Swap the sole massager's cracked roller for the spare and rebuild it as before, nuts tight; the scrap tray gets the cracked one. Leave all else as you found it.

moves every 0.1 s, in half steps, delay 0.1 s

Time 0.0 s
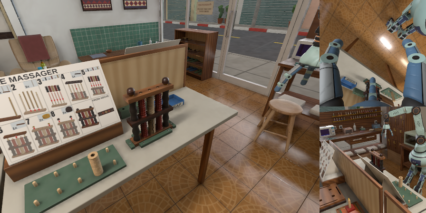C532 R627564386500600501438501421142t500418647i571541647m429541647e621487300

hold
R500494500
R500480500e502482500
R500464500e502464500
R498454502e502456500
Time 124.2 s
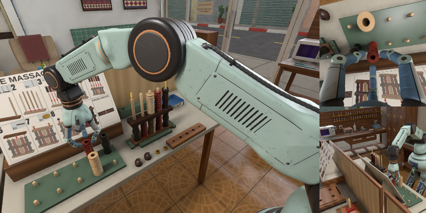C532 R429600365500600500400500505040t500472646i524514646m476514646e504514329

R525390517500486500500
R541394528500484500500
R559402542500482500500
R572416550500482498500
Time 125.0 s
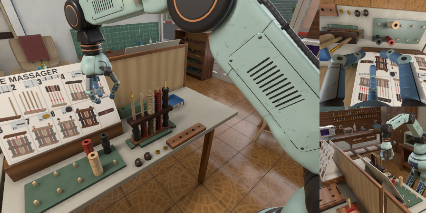C532 R454562382500600500402500479040t500472646i524514646m476515646e525492331

R600476570500484500500
R600480570500484498500
R602486572500484498500
R600490572502484500500
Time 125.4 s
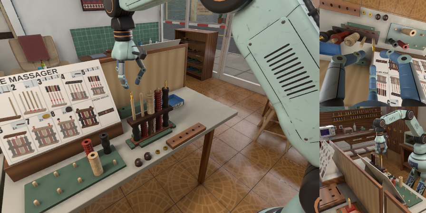C532 R473557395499600500405499469040t500472646i524514646m476515646e534488334

R602496572502482500500
R599504568500480498500
R586518558500484498500
R563532545502490498500
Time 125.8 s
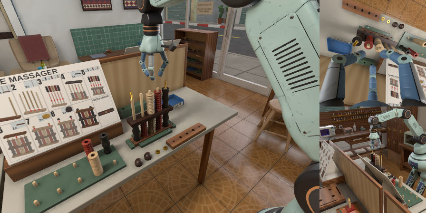C532 R495556411499600500410499456040t500472646i524514646m476515646e542487338

R536542525502494500500
R513542508
R502526502
R498510500
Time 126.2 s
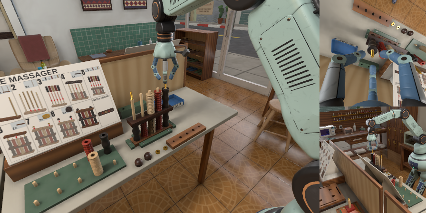C532 R504565417499600500413500451040t500472646i524514646m476515646e545488342

hold
hold
hold
R502522500500500498500
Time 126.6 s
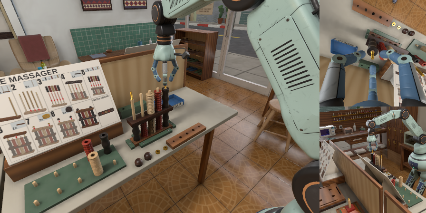C532 R504565417500600500413500451040t500472646i524514646m476515646e545488342

R502544498
R502550498498502500500
R502542500
R502534500
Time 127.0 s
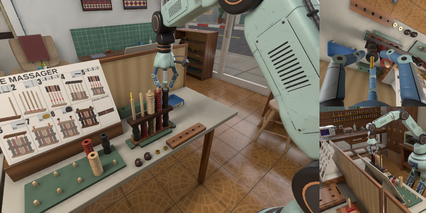C532 R505574417500600499412500452040t500472646i524514646m476515646e544489343

R500526500
R500514500
hold
R500500500
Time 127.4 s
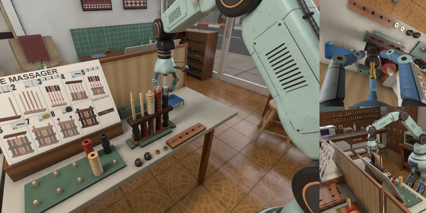C532 R505578417500600499412500452040t500472646i524514646m476515646e544491344

Rt500504500i497498500m504497500
hold
Rt500504500
Rt500504500i497498500m504498500
Rt500504500i497498500m504498500
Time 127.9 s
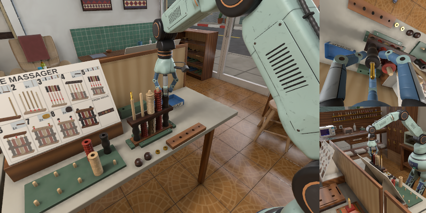C532 R505578417500600500412500452033t500476646i521512646m479512646e544491344

Rt500499500i497498500m501500500
Rt500503499i497499499m504498498
R500502500t500508497i491495496m510494495
Rt500512495i487493494m514491493
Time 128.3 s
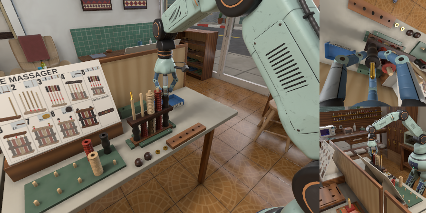C532 R505578417500600500412500452029t500477646i520511646m481511646e544491344

Rt500509496i490494495m511493495
hold
Rt500508497
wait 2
R500488500
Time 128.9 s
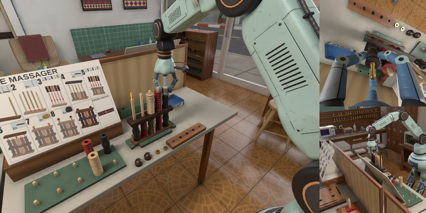C532 R505578417500600500412500452028t500477646i519511646m481511646e544491344

R500474500
R500458500
R500444500
R498430500
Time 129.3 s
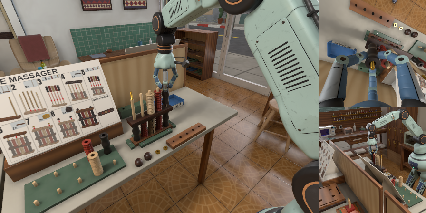C532 R505572417500600500412500452028t500477646i519511646m481511646e544489343

R498420500
R500414500
R500416500
R498418500500500498500t500510496i490493495m512493494
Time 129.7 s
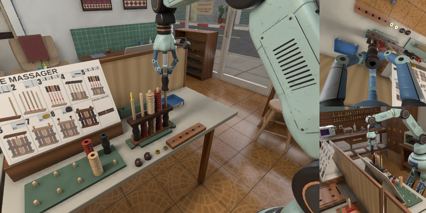C532 R505552417500600500412500452028t500477646i519511646m481511646e546487341

R498420498t500511495i488492494m514492493
R492434489t500513495i486491493m515491492
R482452476
R464478451
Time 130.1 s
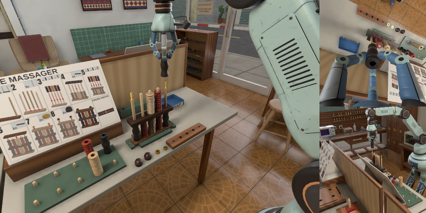C532 R503538415501600500412500452028t500478646i519511646m481511646e545487341

R448500425
R438522410
R436536409
R434544411
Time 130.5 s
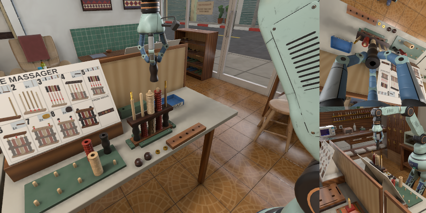C532 R492540399501600500412501452028t500478646i519511646m481511646e544482332

R432546411
R427548416
R422550423
R417550432
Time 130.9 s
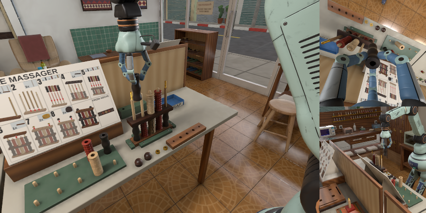C532 R474552378501600500412501452028t500478646i519511646m481511646e539480323

R410550437
R405550446
R400550452
R397550461
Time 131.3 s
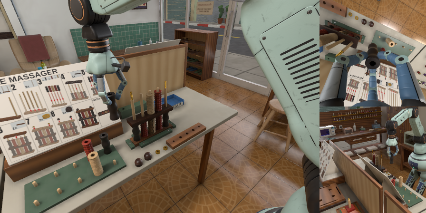C532 R456561367501600500412501452028t500478646i519511646m481511646e530484323

R396550465m514490493
R395554471
R399560473
R403570476
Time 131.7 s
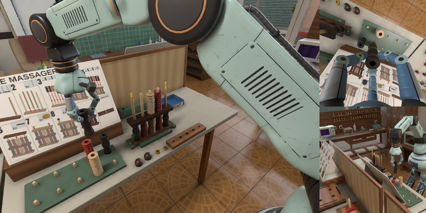C532 R431574359501600499412501452028t500478646i519511646m481511646e509503324

R414580479
R433592484
R454598491
R477580497
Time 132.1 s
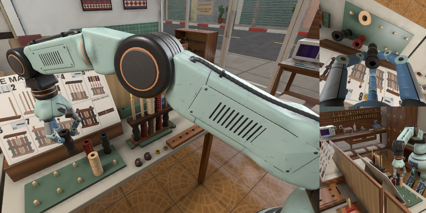C532 R417590355501600499412501452028t500478646i519511646m481510646e498520324

R492558501
R500528502
hold
R500500500
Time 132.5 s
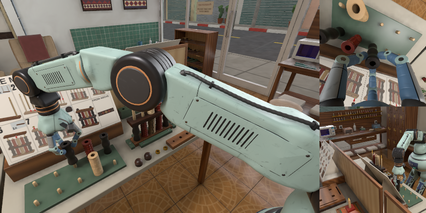C532 R415601355501600499412500452028t500478646i519511646m481510646e495527324

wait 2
R500502500
R500508500500500498500
R500512500499500496500
R500512500
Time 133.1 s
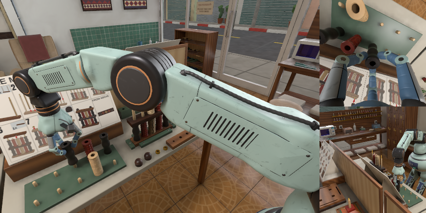C532 R415602355501600499412500452028t500478646i519511646m481510646e495528324

R500510500
R500510502
R500512502
R500512500t500513494i487490493
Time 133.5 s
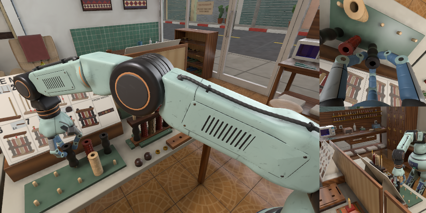C532 R415605355502600499412501452028t500478646i519511646m481510646e494530324

R500512498
R500510500
R500510500
R500510500t500507497i493495497m507495497
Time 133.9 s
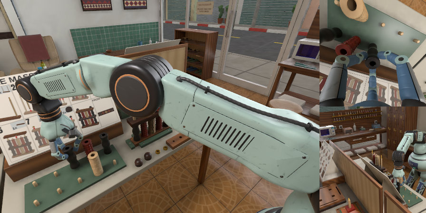C532 R415607355502600499412501452027t500478646i519510646m481510646e494531324

Rt500500501i499500500m501500500
Rt500498500i502501500m498501500
Rt500496500i504502500m496502500
hold
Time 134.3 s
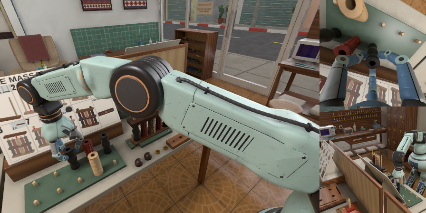C532 R415608355502600499412501452032t500475647i521511646m480511646e493531325

hold
Rt500499500i501501500m498501500
Rt500499500i501501500m498501500
hold
Rt500499500m499501500
hold
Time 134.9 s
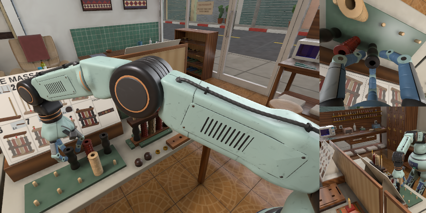C532 R415608355502600499412501452040t500472647i524513646m475514646e493531325

Ri501501501
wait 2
R500486500
R500472500
R500462500
R502456502
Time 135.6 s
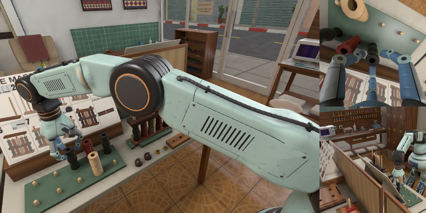C532 R415605355502600499412501452041t500472647i525514647m475514646e494530324

R515440508500502498500
R531424516500504500500
R556422526500506500500
R578424533500506500500
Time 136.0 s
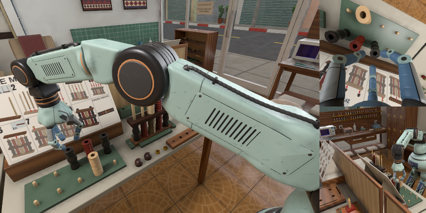C532 R418593357502600499412501453041t500472647i525514647m475514646e497522325

R593436539498506500500
R595444540500506500500
R598448546500506498500
R596450548500506498500
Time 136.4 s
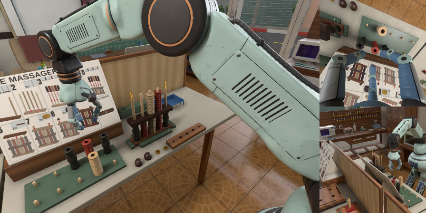C532 R440577366501600499409500458041t500472647i525514647m475514646e516497327

R595452552
R593452557500504498500
R590452561500506498500
R587450566500506500500
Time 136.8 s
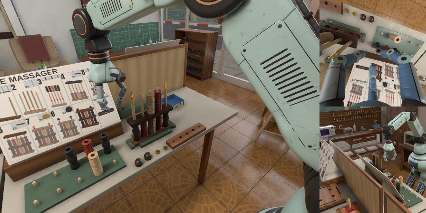C532 R458568376501600499408500461041t500472647i525514647m475514646e527489328

R583452568500506500500
R580452573500506498500
R579456579502506498500
R574464578502506500500
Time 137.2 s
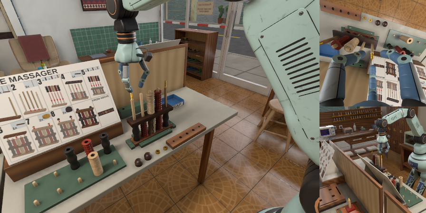C532 R477557391500600499406500465041t500472647i525514647m475514646e537485330

R570480572500506500500
R562502563500506500500
R546532548502506500500
R529554532
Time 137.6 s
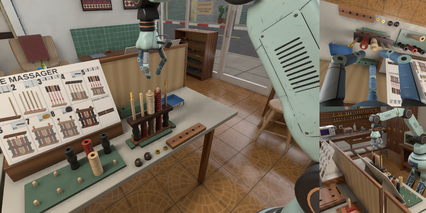C532 R493553408500600499405499470041t500472647i525514647m475514646e542486338

R515556516502504498500
R507550505
R502530500
hold
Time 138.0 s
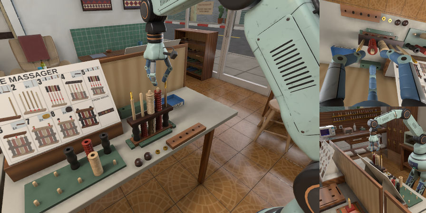C532 R496565411501600499404501472041t500472647i525514647m475514646e542488339

hold
hold
hold
R500524498
R500546498500498502500
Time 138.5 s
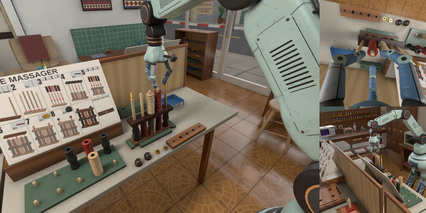C532 R496565411501600500404501472041t500472647i525514647m475514646e542488339

R500550500
R500544500
R500534500
R500526500
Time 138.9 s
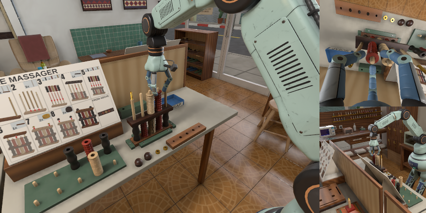C532 R496575411500600500404500471041t500472647i525514647m475514646e541489341

R500514500
hold
hold
Rt500505500i495497500m504498500
R500502500
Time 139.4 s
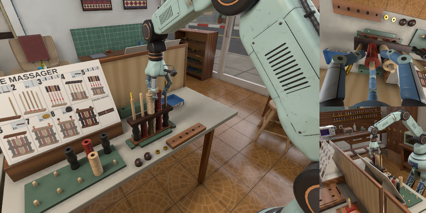C532 R496578411500600500404500471041t500472647i525514647m475514646e541490341

Rt500505500i495497500
Rt500501500i495498500m504498500
hold
Rt500503499i496498498m502499499
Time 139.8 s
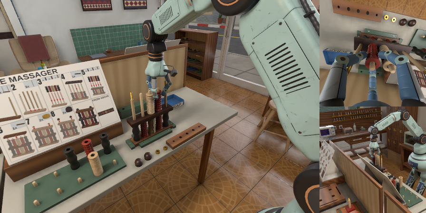C532 R496579411500600500404500471032t500476647i520512647m479512646e541490341

Rt500509497i491494495m507496496
Rt500511496i488492494m511494495
hold
hold
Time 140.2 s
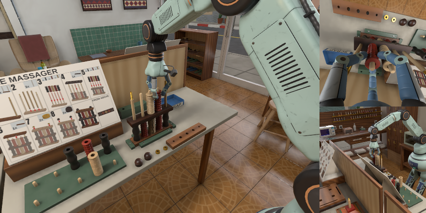C532 R496579411500600500404500471029t500477647i519511647m480512646e541490341

R500488500
R500472500
R500450500
R500432500
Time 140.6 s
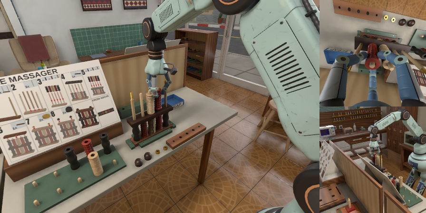C532 R496576411500600500404500471028t500477646i519510647m481512646e541489341

R500412500
R500404500
R500404502t500510496i487493494m510493495
R500412500t500511495i486492493m511492494
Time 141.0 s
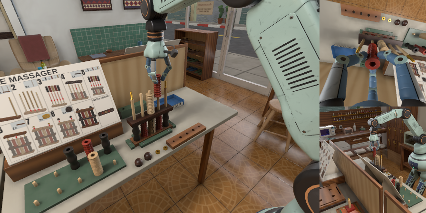C532 R496558410500600500404500471028t500477646i519510647m481512646e543487338

R494440489t500513495i484491492m513491494
R488470472m514490493
R476500445t500511495i486492493m511492494
R464524421t500509497i489493495m509493496
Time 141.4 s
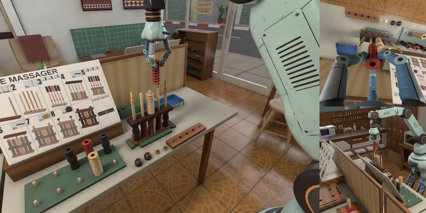C532 R495545408500600500404500471028t500478646i518511646m481511646e543485336

R458540407t500509496i488492494m510493495
R455550406t500511495i487491493m512492494
R450556408t500513494i485491492m513491493
R444556413i484490492m514491493
